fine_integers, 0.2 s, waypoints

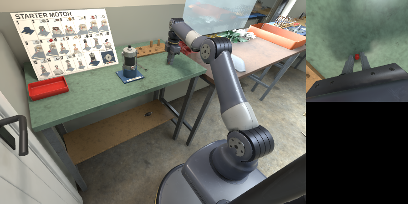R 696 -114 865, -1 0 -100, -99 13 1, 23. Base. Camera 2 481 1353, 59 -43 -69, -51 -85 9
69550,-11423,86516,20649,-23648,-102,2300,0,0,0

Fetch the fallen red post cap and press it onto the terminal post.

69540,-11427,86496,20647,-23648,-103,2300,23,2,0
